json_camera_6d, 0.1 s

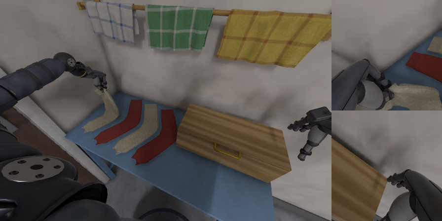R 425 97 405, 0 71 71, 42 -64 64, 96, tips 15 -12 123, 21 106 124, 4 106 125, -13 107 122, -28 104 102. L -348 -120 706, 0 71 71, -42 64 -64, 0, tips 15 -36 124, 21 -50 126, 5 -48 125, -12 -47 122, -28 -49 109. Base. Head 25 45. Camera 588, 0 -71 -71
{"right": {"position": [0.425, 0.097, 0.405], "rotation": [-0.907, -0.298, 0.297, 0.421, -0.642, 0.641], "gripper": 0.096, "thumb": [0.015, -0.012, 0.123], "index": [0.021, 0.106, 0.124], "middle": [0.004, 0.106, 0.125], "ring": [-0.013, 0.107, 0.122], "little": [-0.028, 0.104, 0.102]}, "left": {"position": [-0.348, -0.120, 0.706], "rotation": [0.907, 0.298, -0.297, -0.421, 0.640, -0.642], "gripper": 0.000, "thumb": [0.015, -0.036, 0.124], "index": [0.021, -0.050, 0.126], "middle": [0.005, -0.048, 0.125], "ring": [-0.012, -0.047, 0.122], "little": [-0.028, -0.049, 0.109]}, "base": [0.000, 0.000, 0.000], "head": [0.435, 0.787]}

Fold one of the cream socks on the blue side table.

{"right": {"position": [0.425, 0.098, 0.404], "rotation": [-0.907, -0.298, 0.297, 0.421, -0.642, 0.641], "gripper": 0.096, "thumb": [0.015, -0.012, 0.123], "index": [0.021, 0.106, 0.124], "middle": [0.004, 0.106, 0.125], "ring": [-0.013, 0.107, 0.122], "little": [-0.028, 0.104, 0.102]}, "left": {"position": [-0.352, -0.126, 0.683], "rotation": [0.907, 0.298, -0.298, -0.422, 0.640, -0.642], "gripper": 0.000, "thumb": [0.020, -0.073, 0.106], "index": [0.018, -0.028, 0.114], "middle": [0.005, -0.039, 0.119], "ring": [-0.012, -0.048, 0.122], "little": [-0.028, -0.049, 0.109]}, "base": [0.000, 0.000, 0.000], "head": [0.436, 0.786]}
